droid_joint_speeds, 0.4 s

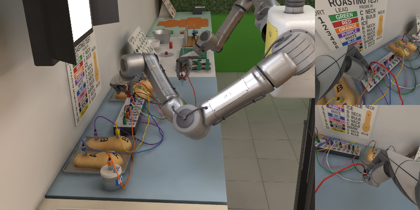R joints 46 106 -96 120 -23 -12 146, 479 -450 138, 10 33 -94, 97 -22 3, 1, tips 17 39 134, 18 63 135, 7 48 68, -11 47 60. L joints 51 13 -36 91 43 -73 48, 691 -100 199, -20 -45 -87, -94 35 3, 1, tips 17 -39 134, 17 -63 136, 7 -49 68, -11 -46 60. Torso joints 806. Base. Camera 355 1358 801, 13 -90 -41, -99 -12 -5

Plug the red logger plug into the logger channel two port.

[-1.46, -0.21, 1.78, -0.30, -0.74, 0.44, 1.04, 1.00, 0.000, 0.000, 0.002, 0.000, 0.000, 0.000, 0.000, 0.000, 0.000, 0.000, 0.000, 0.000, 0.10, 0.01, -0.24, -0.50, 0.30, 0.60, -0.16, 1.00, 0.000, 0.000, 0.000, 0.000, 0.000, 0.000, 0.000, 0.000, 0.000, 0.000, 0.000, 0.000, 0.001, 0.000, 0.000, 0.000]
